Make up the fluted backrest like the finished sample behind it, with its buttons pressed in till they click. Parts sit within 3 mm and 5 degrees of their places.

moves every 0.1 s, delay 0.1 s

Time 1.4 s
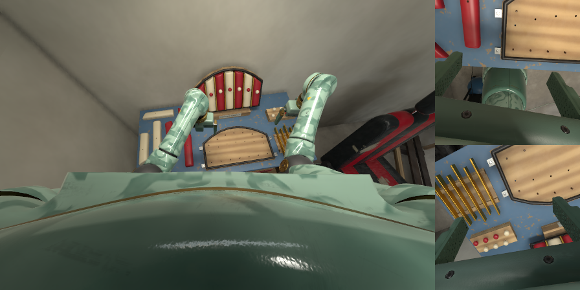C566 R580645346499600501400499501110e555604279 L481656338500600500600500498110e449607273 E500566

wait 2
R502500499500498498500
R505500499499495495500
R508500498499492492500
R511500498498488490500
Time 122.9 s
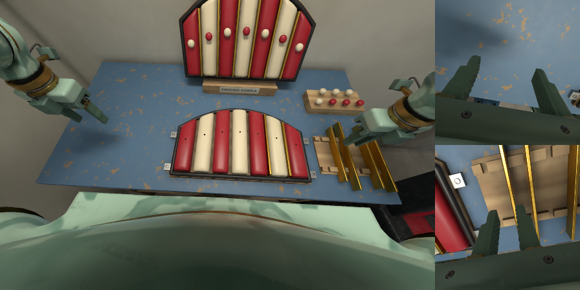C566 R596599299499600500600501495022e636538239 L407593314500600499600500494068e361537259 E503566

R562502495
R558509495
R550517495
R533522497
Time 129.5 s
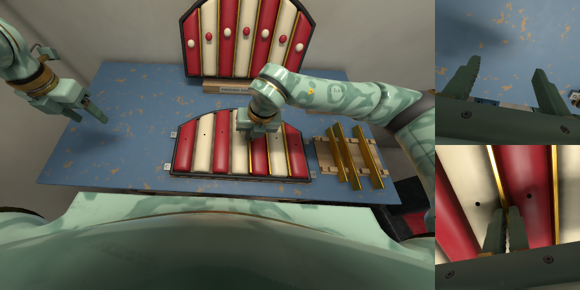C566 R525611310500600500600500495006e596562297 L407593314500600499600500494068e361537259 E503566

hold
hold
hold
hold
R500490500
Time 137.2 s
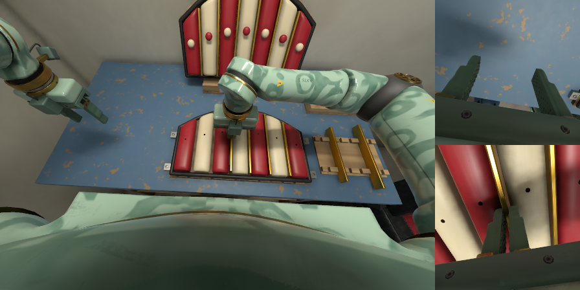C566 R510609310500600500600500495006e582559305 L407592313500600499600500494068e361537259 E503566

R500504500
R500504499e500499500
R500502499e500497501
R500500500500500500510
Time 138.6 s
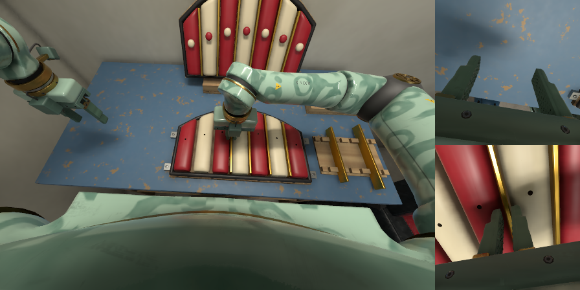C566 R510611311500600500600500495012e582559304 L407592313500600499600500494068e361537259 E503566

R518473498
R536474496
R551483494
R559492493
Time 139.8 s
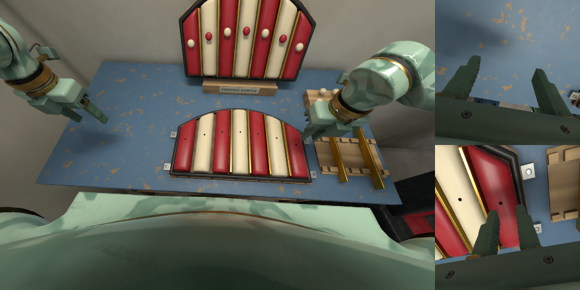C566 R566599304500600500600500494022e630543263 L407592313500600499600500494068e361537258 E503566

R562499492
R563500492
R563501492
R562502492
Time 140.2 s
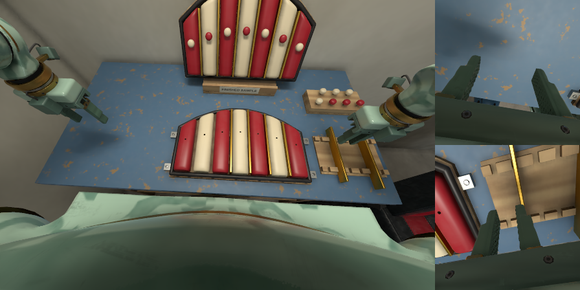C566 R596599300499600500600501494022e636537240 L407592313500600499600500494068e361537259 E503566

R556510492500501499500
R548518494
R531522496
R514521498
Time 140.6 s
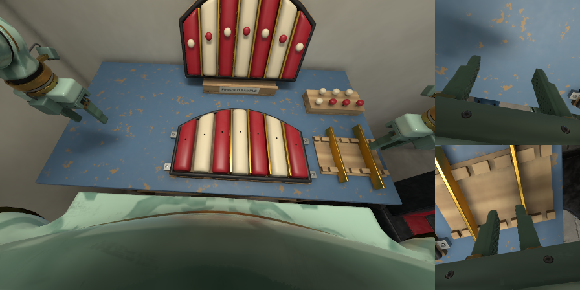C566 R619603297499600500600501493022e636534228 L407592313500600499600500494068e361537259 E503566

R503513499
hold
hold
hold
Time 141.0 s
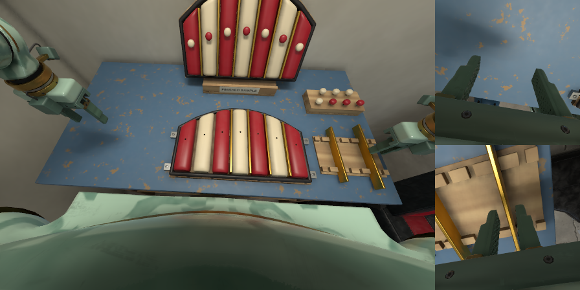C566 R623609296500600500600500493022e636534228 L407592313500600499600500494068e361537259 E503566

hold
R500500500
R500503500
R499508500501499500500
R498512500
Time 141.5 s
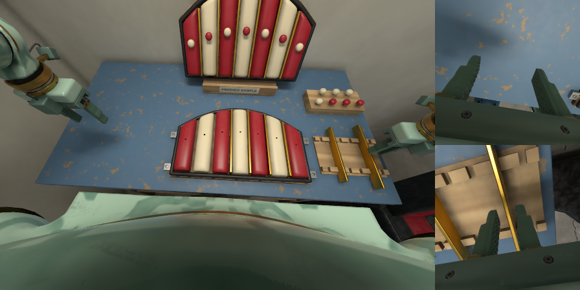C566 R623610297500600500600500493022e636534228 L407592313500600499600500494068e361537259 E503566

R499512500500499500500
R500509500500499500500
hold
hold
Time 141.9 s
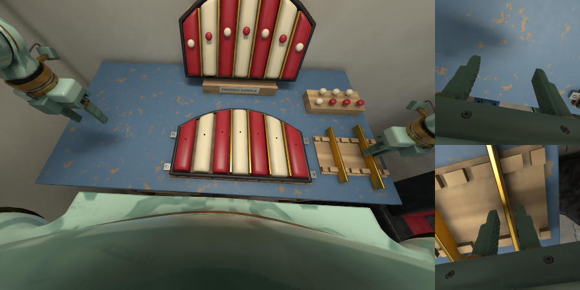C566 R623614297500600500600500495022e636535229 L407592313500600499600500494068e361537259 E503566

hold
R500499500500500500495
hold
R500500500
hold
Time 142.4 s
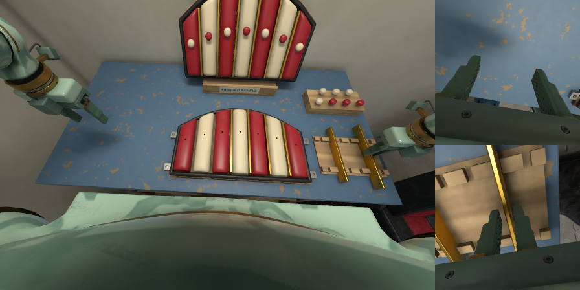C566 R623614297500600500600500495017e636535229 L407592313500600499600500494068e361537259 E503566

R500500500500500500483
hold
hold
hold
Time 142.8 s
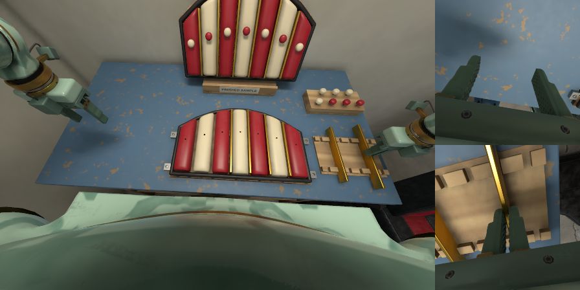C566 R623614297500600500600500495006e636535230 L407592313500600499600500494068e361537259 E503566

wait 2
R500489500
R499478500
R497469499
R491466500
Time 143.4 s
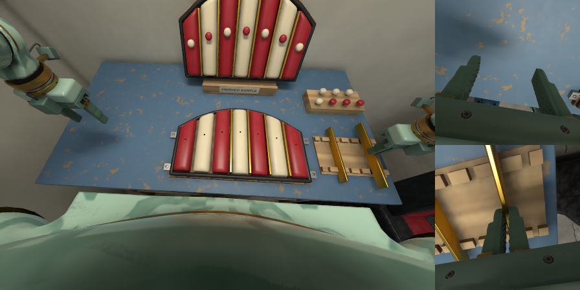C566 R623610297500600501600500495006e636534228 L407592313500600499600500494068e361537259 E503566

R473470503
R454478505
R443488506
R439496506
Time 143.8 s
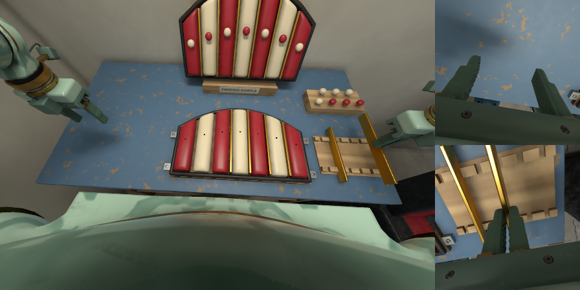C566 R615599298500600501600500495006e636534230 L407592313500600499600500494068e361537259 E503566

R438499505
R438500506e494512548
R438500506e489513553
R438499506e484513557
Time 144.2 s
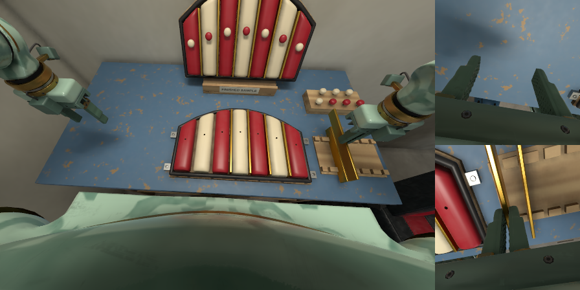C566 R586597300501600500600499494006e635539247 L407592313500600499600500494068e361537259 E503566

R438500505500500501500
R439500506
R439500505
R438499505
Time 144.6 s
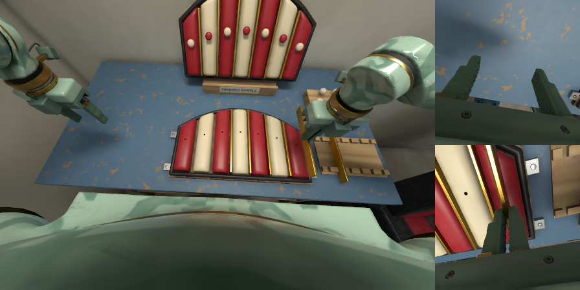C566 R563597303501600501600499494006e625545272 L407592313500600499600500494068e361537258 E503566

R438499506
R438500506
R439500505
R439499505
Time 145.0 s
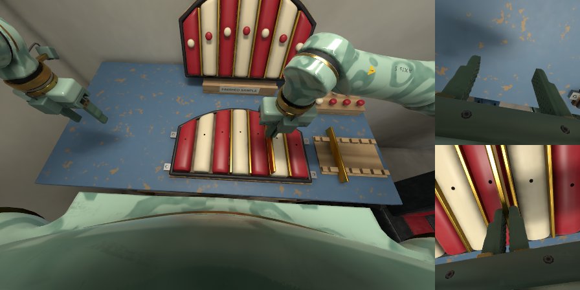C566 R534597306501600500600499494006e605550295 L407592313500600499600500494068e361537258 E503566

R439500506
R440502506
R444508505
R452515505
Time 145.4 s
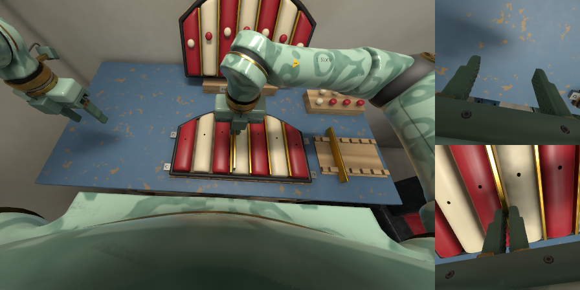C566 R508597308501600500600499494006e579551307 L407592313500600499600500494068e361537258 E503566

R470520503
R489521502
R499514501
hold
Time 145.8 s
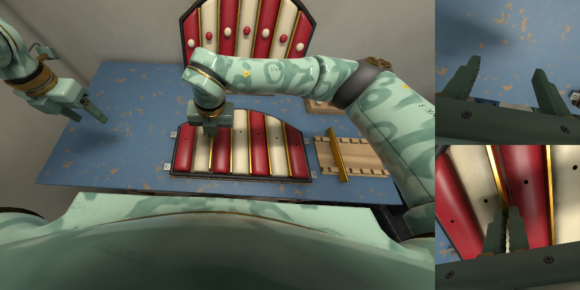C566 R494605309501600501600499495006e566555309 L407592313500600499600500494068e361537258 E503566

hold
hold
R501501500
R501503500
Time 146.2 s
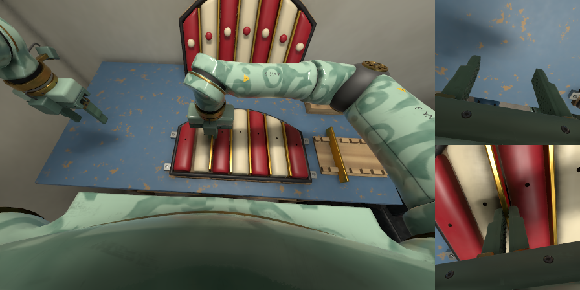C566 R494606309500600501600500495006e566556309 L407592313500600499600500494068e361537258 E503566

R501505500
R500505500e501500499
R500504499e501497500
R500503499e501498500
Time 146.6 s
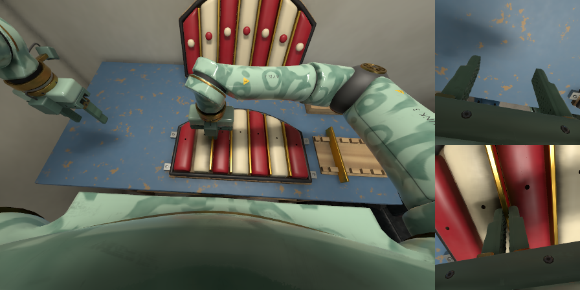C566 R495608310500600501600500495006e567557308 L407592313500600499600500494068e361537258 E503566

R500504499e501501500
R500504500
R500504500
R500503500
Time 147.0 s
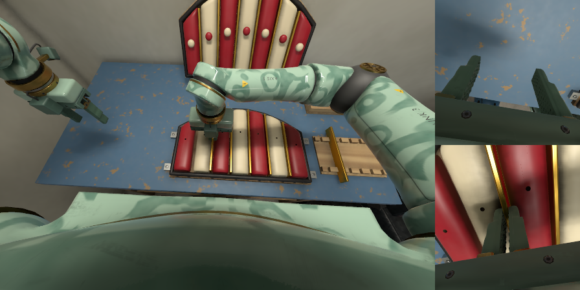C566 R494610310500600501600500495006e567557308 L407593313500600499600500494068e361537259 E503566

R500501499500500500510
R500500499499500500506
R500500499
hold
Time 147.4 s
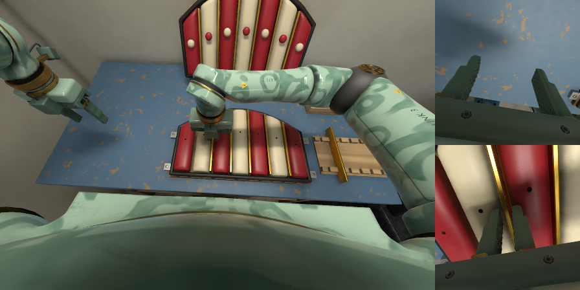C566 R494611310500600500600500495012e567558308 L407592313500600499600500494068e361537259 E503566

hold
hold
hold
hold
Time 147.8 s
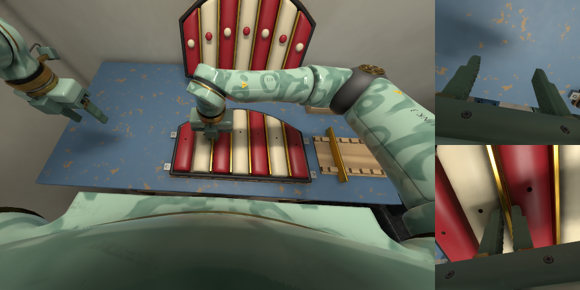C566 R495611310500600500600500495012e567558308 L407592313500600499600500494068e361537259 E503566

hold
R500489500
R503477500501500500510
R519472498
R539475495
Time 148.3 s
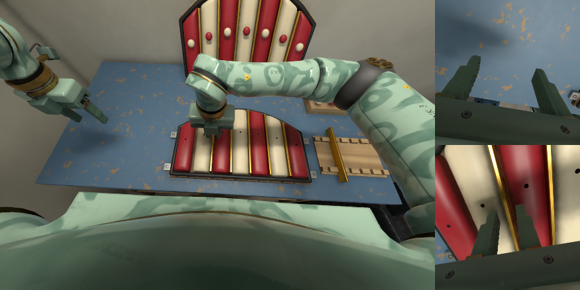C566 R496605310500600501600500495022e567555309 L407593313500600499600500494068e361537259 E503566

R554484494
R562493493499500500500
R564498493
R565499492
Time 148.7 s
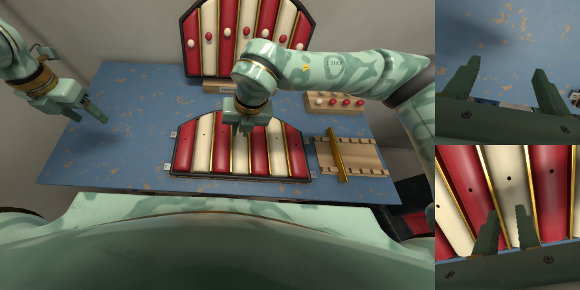C566 R515599307500600501600500495022e587550305 L407593313500600499600500494068e361537258 E503566

R564500492
R564500492
R565500493
R565500493
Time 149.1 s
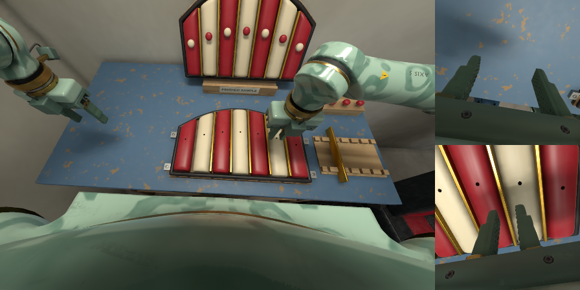C566 R542599304499600500600501495022e613547289 L407592313500600499600500494068e361537258 E503566

R565501492
R565501492
R565501492
R563502492
